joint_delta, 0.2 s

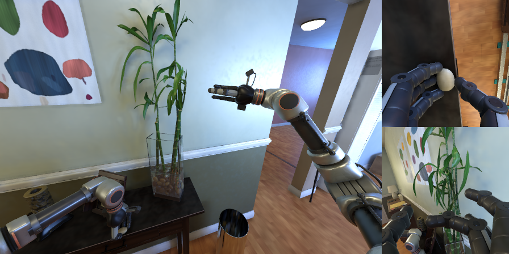R joints 70 56 -25 110 102 -43 92, 636 -274 1377, 59 80 10, 81 -58 -10, 26, tips 0 -61 145, 23 38 146, 0 -17 119, -23 38 147. L joints 69 30 -77 77 -111 85 -145, 608 167 778, 7 1 -100, -98 19 -6, 27, tips 0 23 145, 23 -14 147, 0 -22 147, -23 -8 146. Torso joints 636. Base. Head -16 19. Camera 139 -26 1409, 91 -26 -32, -28 -96 0

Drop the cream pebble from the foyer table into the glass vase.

R501499500497501499498501t500500500i500500500m500500500r500500499 L498501500499501498498499t500499499i500504499m500501499r500499500 B500500500
